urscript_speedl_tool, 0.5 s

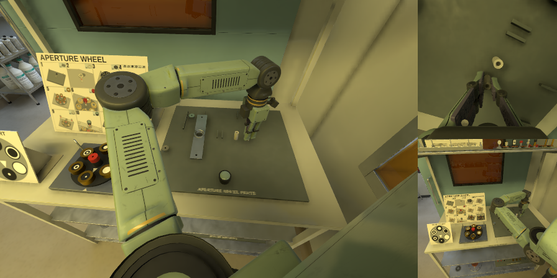R 153 468 456, 0 100 0, -32 0 95, 13. Base. Camera 1310, 0 74 67, 100 0 0

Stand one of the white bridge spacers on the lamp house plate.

speedl(in_tool([0.005, 0.002, -0.082, 0.00, 0.00, 0.00]), a=5)
rq_move(240)
set_base([0.000, 0.000, 0.000])
